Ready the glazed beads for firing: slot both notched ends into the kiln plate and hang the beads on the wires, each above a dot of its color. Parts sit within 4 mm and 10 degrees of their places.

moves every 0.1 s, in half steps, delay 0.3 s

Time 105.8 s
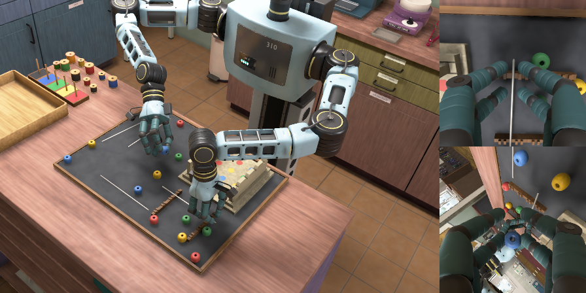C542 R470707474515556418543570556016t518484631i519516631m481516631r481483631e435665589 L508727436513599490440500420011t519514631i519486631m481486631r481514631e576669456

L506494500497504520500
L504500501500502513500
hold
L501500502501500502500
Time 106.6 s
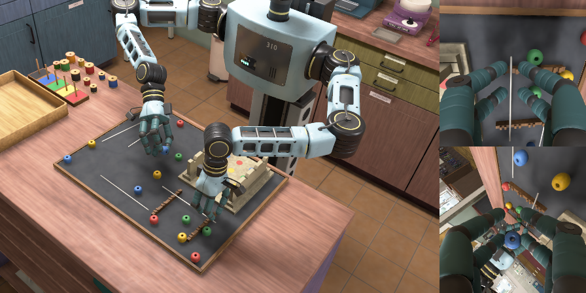C542 R470707474515556418543570556016t518484631i519516631m481516631r481483631e435665589 L508724436498599488439490421012t519514631i519486631m481486631r481514631e585667454

L503506503497500503500
L503514503493502504500
L501520504492502507500
L501524502492502507500
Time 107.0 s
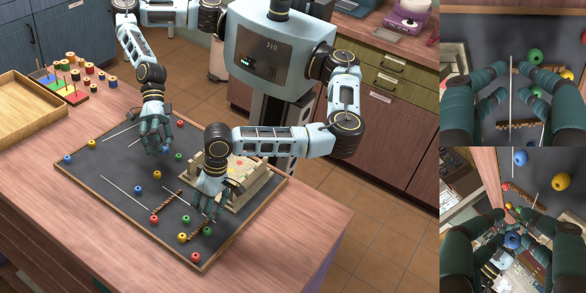C542 R470707474515556418543570556016t518484631i519516631m481517631r481483632e435665589 L508724436497599488440489421012t519514631i519486631m481486631r481514631e586667454

Rr500514495 L501524502
L502520501
L502516501
L502510501
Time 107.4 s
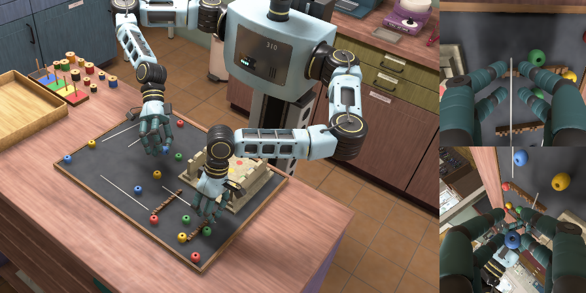C542 R470707474515556418543570556016t518484631i519516631m481517631r481483632e435665589 L508727436494599484439484422012t519514631i519486631m481486631r481514631e587668454

hold
hold
Rr500514494
hold
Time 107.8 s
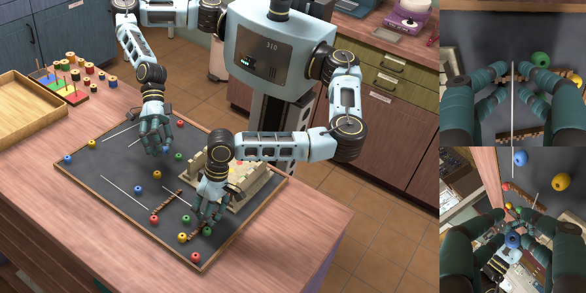C542 R470707474515556418543570556016t518484631i519516631m481517631r481483632e435665589 L508730436494598483439483422012t519514631i519486631m481486631r481514631e588670454

hold
hold
Lt500496500i500505500m500504500r500496500
hold
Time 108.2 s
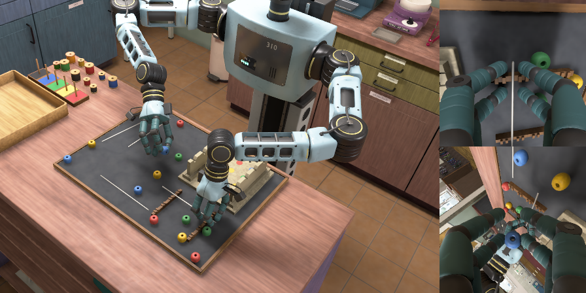C542 R470707474515556418543570556016t518484631i519516631m481517631r481484631e435665589 L508730436494598483439483422012t519514631i519486631m481486631r481514631e588670454

Rm500486494 Lt500495500i500505500m500504500r500496500
Lt500495500i500505500m500504500r500496500
Lt500495500i500505500m500504500r500496500
Lt500501500i500501500m500504500r500496500
Lm500499500r500498500
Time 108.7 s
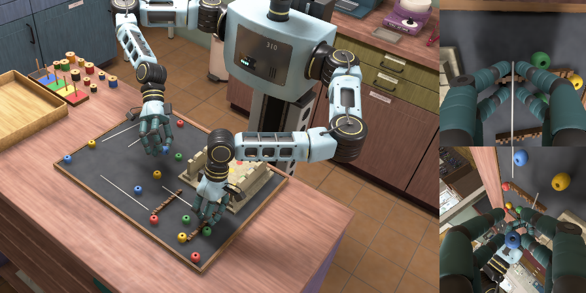C542 R470707474515556418543570556016t518484631i519516631m481517631r481484631e435665589 L508730436494598483439483422002t519509631i519491631m481490631r481511631e588670454

Lt500496498i500507497m500504498r500496498
Rm500486495r500514494 Lt500494498i500508496m500506497r500494497
hold
L502498501
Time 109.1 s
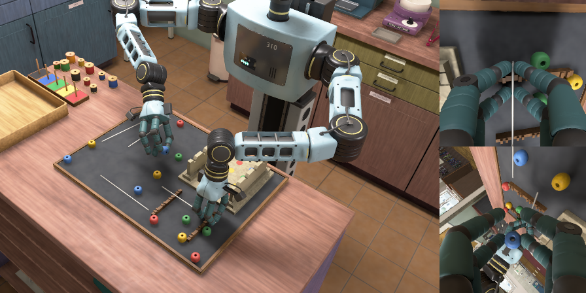C542 R470707474515556418543570556016t518484631i519516631m481517631r481484631e435665589 L508730436494598483439483422001t519509631i519492632m481491631r481509631e588670454

L502494501i500506498
L502488501
L503480503
L506468507502500499500
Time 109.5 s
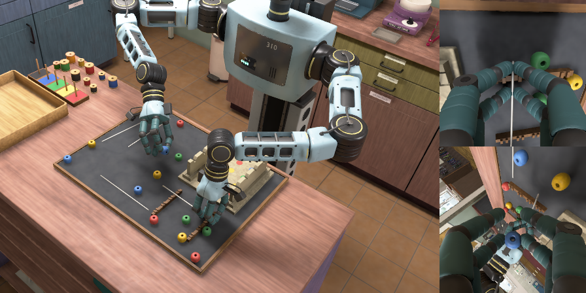C542 R470707474515556418543570556016t518484631i519516631m481517631r481484631e435665589 L508730436494598483439483422000t519507631i519493631m481492631r481508631e588670454

L511454509503500497500i500504498
Rm500485495 L517442514507500494500
L520430517510500493500
L525424520512500490500
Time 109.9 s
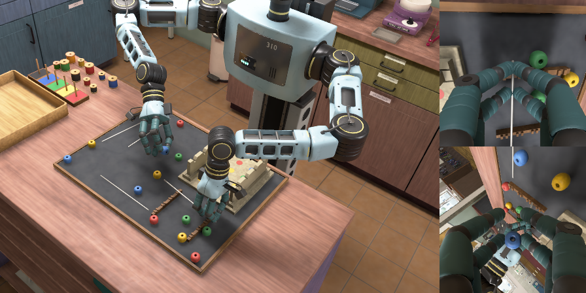C542 R470707474515556418543570556016t518484631i519516631m481517631r481484631e435665589 L508726437494598484439483422000t519505630i519495630m481492631r481508631e588668454

L527420521514498490500
L527424521512498490500
L525432520512498490500
Rm500485494 L520446517508500493500
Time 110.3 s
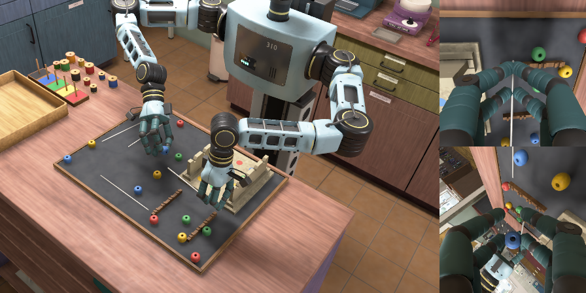C542 R470707474515556418543570556016t518484631i519516631m481517631r481484631e435665589 L512715440498599489439490422000t519505630i519496630m481492631r481508631e589663453

Rr500514495 L514460513507500494500
L509474508505500496500
L506486505
hold
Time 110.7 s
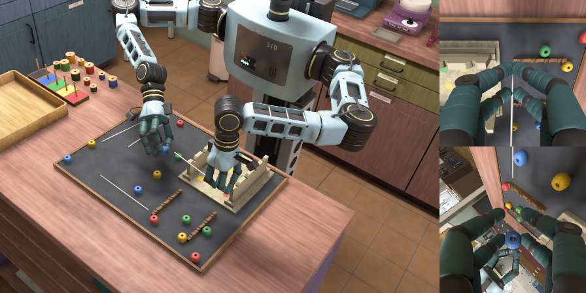C542 R470707474515556418543570556016t518484631i519516631m481517631r481484631e435665589 L515705443502600495439497421000t519505630i519496630m481492631r481508631e590660454

Rm500485494r500514495
hold
hold
L498510499499500498500
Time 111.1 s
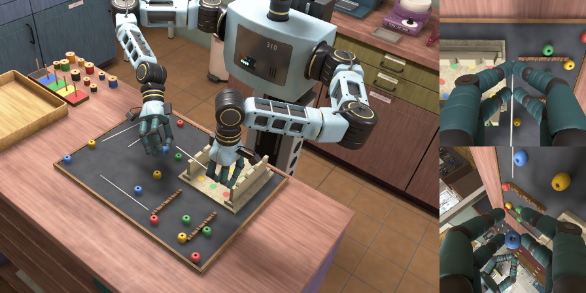C542 R470707474515556418543570556016t518484631i519516631m481517631r481483631e435665589 L516702443504600497439500421000t519505630i519496630m481492631r481508631e589659454

L490524495497500497500
L481546487494498495500
L473566481494498493500
L468584476493498490500
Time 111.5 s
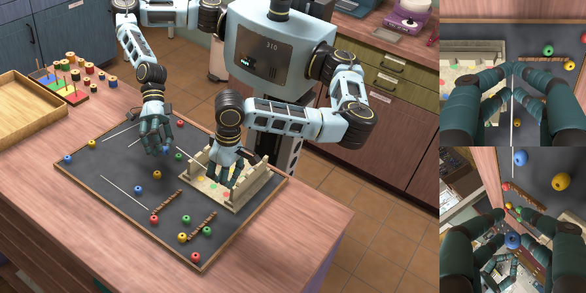C542 R470707474515556418543570556016t518484631i519516631m481516631r481483631e435665589 L516703443505600497439500421000t519505630i519496630m481492631r481508631e589659454

L465592475493500490500
L470588477491500492500
L478578483493500496500
L489558491495500497500
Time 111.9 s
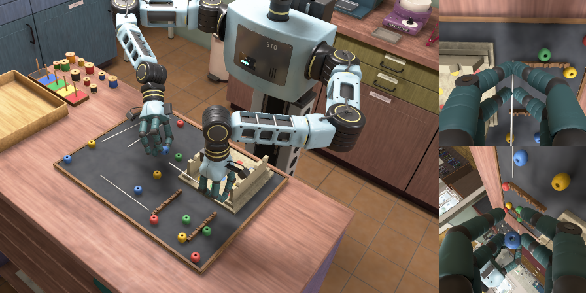C542 R470707474515556418543570556016t518484631i519516631m481516631r481483631e435665589 L511714440510599494440501420000t519505630i519496630m481492631r481508631e583662454

L495542497
L499524498
L501514502
hold
